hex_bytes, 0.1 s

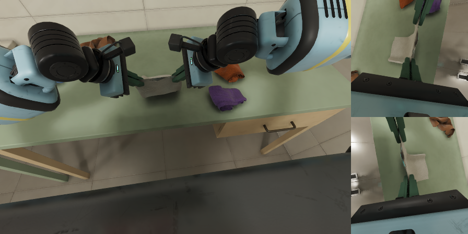R 3 310 335, -52 78 35, -13 -48 87, 3. L -110 312 319, 41 78 48, 13 47 -87, 3. Base. Head -8 58. Camera 1281, 0 85 53, 100 0 0

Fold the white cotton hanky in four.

84A8397888807FA84CF2F8467C877E7758017B3F33800800800800800
